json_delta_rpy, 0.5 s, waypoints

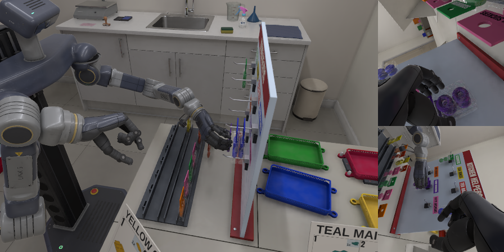R 497 -319 383, 60 0 -80, 30 93 23, 16, tips 15 25 125, 15 68 126, 7 44 74, -10 41 66, -21 39 60. L 710 7 180, 93 1 -36, 1 100 6, 53, tips 15 -11 125, 21 -80 125, 4 -79 125, -13 -78 122, -28 -77 109. Base. Camera 705 -726 788, -15 78 -60, 98 18 0

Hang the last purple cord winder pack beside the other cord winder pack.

{"right": {"position": {"x": 0.1, "y": -0.1, "z": 0.0}, "thumb": {"thumb_x": 0.0, "thumb_y": -0.4, "thumb_z": 0.0}, "index": {"index_x": -0.2, "index_y": 0.0, "index_z": 0.0}, "middle": {"middle_x": 0.0, "middle_y": 0.0, "middle_z": 0.1}, "little": {"little_x": 0.4, "little_y": 0.0, "little_z": -0.3}}, "left": {"position": {"x": 10.4, "y": 0.4, "z": -4.7}, "rotation": {"roll": 0.0, "pitch": -0.1, "yaw": 0.0}, "grip": 0.52, "thumb": {"thumb_x": -0.1, "thumb_y": -2.4, "thumb_z": 0.0}, "index": {"index_x": -0.1, "index_y": 1.2, "index_z": -0.1}, "middle": {"middle_x": -0.2, "middle_y": 0.8, "middle_z": -0.2}, "ring": {"ring_x": 0.0, "ring_y": 0.1, "ring_z": 0.0}, "little": {"little_x": 0.1, "little_y": 0.9, "little_z": 0.0}}, "base": {"forward": 0.0, "left": 0.1, "turn_left": 0.0}}
